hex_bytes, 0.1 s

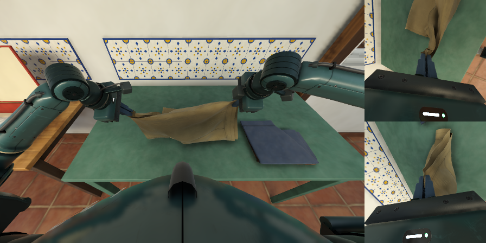R 200 300 364, -2 84 54, -2 54 -84, 3. L -200 320 334, 20 86 47, 2 48 -88, 2. Base. Head 0 48. Camera 1380, 0 74 67, 100 0 0

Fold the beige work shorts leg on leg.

80B88A8157DD7F1821FD280986E7FB7E0806820FFF800800800800800
